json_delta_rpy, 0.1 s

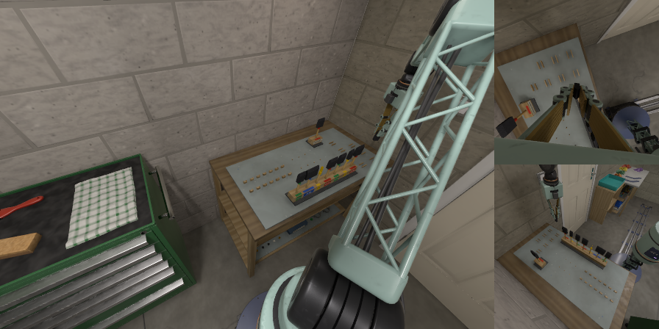R 454 -866 285, 1 -2 -100, -90 45 -2, 16. Base. Camera 52 171 860, 63 -34 -70, -48 -88 0

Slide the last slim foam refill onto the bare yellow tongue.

{"arm": {"position": {"x": 0.5, "y": 21.1, "z": 5.9}, "rotation": {"roll": 0.1, "pitch": -0.3, "yaw": -2.6}, "grip": 0.00}}
